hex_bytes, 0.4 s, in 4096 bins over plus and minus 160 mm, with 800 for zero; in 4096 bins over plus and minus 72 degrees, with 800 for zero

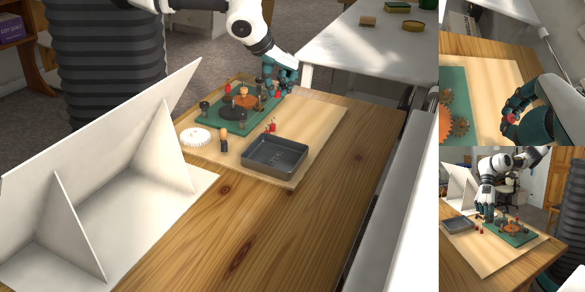R 149 455 930, 0 100 1, 95 0 31, 7, tips 16 35 124, 23 56 125, 6 58 125, -10 42 57, -22 41 51. Base. Camera 550, 0 56 83, 100 -1 0

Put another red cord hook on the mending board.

791825A8D8067FC808FFF800800800800800800800800800800800800800800800800800800
